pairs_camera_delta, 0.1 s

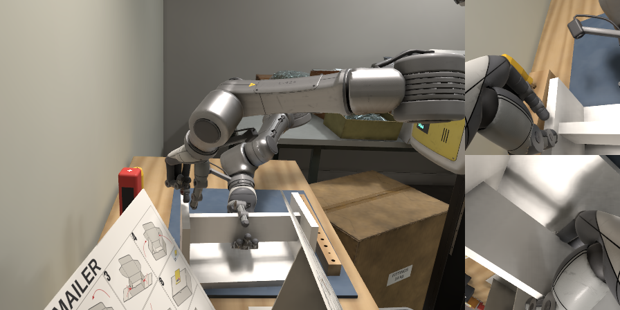R 22 174 918, 14 26 -96, -5 97 25, 21, tips 14 20 132, 23 63 131, 6 52 130, -12 64 131. L -90 93 903, -5 94 35, 59 31 -75, 5, tips 16 -35 134, 17 -67 136, 7 -47 80, -11 -44 71. Base. Camera 590, 6 -94 -35

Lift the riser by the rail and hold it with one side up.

R: position x=+0 y=+14 z=+8 rotation rx=-0.8 ry=+0.0 rz=-0.6 grip=-15 thumb thumb_x=+6 thumb_y=+48 thumb_z=-17 index index_x=-1 index_y=-9 index_z=-3 middle middle_x=+0 middle_y=-3 middle_z=-1 ring ring_x=+1 ring_y=+1 ring_z=+0 | L: position x=-7 y=+16 z=+3 rotation rx=-0.2 ry=-0.3 rz=+0.3 grip=-1 thumb thumb_x=+0 thumb_y=+0 thumb_z=+0 index index_x=+0 index_y=+0 index_z=+0 middle middle_x=+0 middle_y=-1 middle_z=+0 ring ring_x=+0 ring_y=+0 ring_z=+0 | base forward=+0 left=+0 turn_left=+0.0
